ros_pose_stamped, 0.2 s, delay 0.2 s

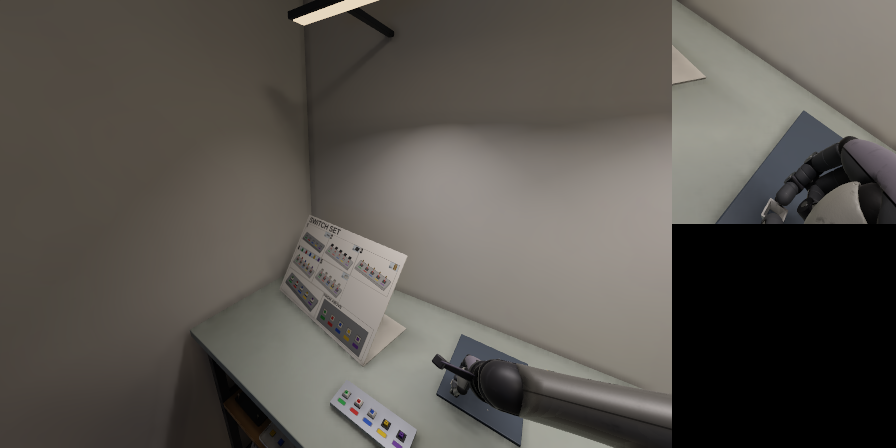R 532 -226 42, 18 28 -94, 83 -55 0, 4, tips 15 26 90, 15 49 92, 6 36 59, -8 34 53. Base. Camera 143 5 561, 93 7 -36, 7 -100 0
pose: {position: {x: 0.5316, y: -0.2256, z: 0.0415}, orientation: {x: -0.868, y: -0.467, z: -0.147, w: 0.080}}
gripper: {position: 0.0042}
thumb: {thumb_x: 0.0149, thumb_y: 0.0259, thumb_z: 0.0900}
index: {index_x: 0.0152, index_y: 0.0489, index_z: 0.0918}
middle: {middle_x: 0.0055, middle_y: 0.0365, middle_z: 0.0588}
ring: {ring_x: -0.0084, ring_y: 0.0339, ring_z: 0.0526}
base: {forward: 0.0000, left: 0.0000, turn_left: 0.000}

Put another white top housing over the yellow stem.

pose: {position: {x: 0.5362, y: -0.2315, z: 0.0432}, orientation: {x: -0.880, y: -0.472, z: -0.037, w: 0.020}}
gripper: {position: 0.0022}
thumb: {thumb_x: 0.0151, thumb_y: 0.0272, thumb_z: 0.0895}
index: {index_x: 0.0155, index_y: 0.0481, index_z: 0.0909}
middle: {middle_x: 0.0055, middle_y: 0.0365, middle_z: 0.0587}
ring: {ring_x: -0.0085, ring_y: 0.0339, ring_z: 0.0529}
base: {forward: 0.0000, left: 0.0002, turn_left: 0.000}
